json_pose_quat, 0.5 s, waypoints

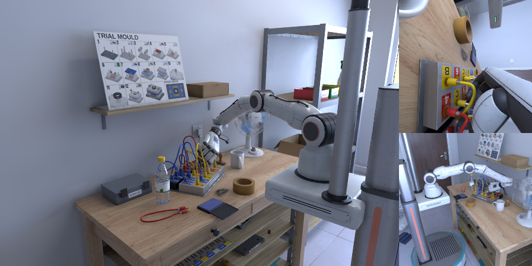R 721 -45 63, 39 56 -73, -83 56 -1, 17, tips 25 40 154, 24 94 157, 9 62 105, -14 57 95, -30 55 84. Base. Camera -319 1084 641, 66 -71 -25, -74 -68 0
{"arm": {"position": [0.721, -0.045, 0.063], "rotation": [0.324, -0.436, 0.823, 0.168], "gripper": 0.017, "thumb": [0.025, 0.040, 0.154], "index": [0.024, 0.094, 0.157], "middle": [0.009, 0.062, 0.105], "ring": [-0.014, 0.057, 0.095], "little": [-0.030, 0.055, 0.084]}, "base": [0.000, 0.000, 0.000]}

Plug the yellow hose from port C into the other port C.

{"arm": {"position": [0.720, -0.048, 0.066], "rotation": [0.322, -0.434, 0.824, 0.168], "gripper": 0.018, "thumb": [0.026, 0.038, 0.156], "index": [0.024, 0.092, 0.157], "middle": [0.008, 0.062, 0.105], "little": [-0.030, 0.055, 0.085]}}
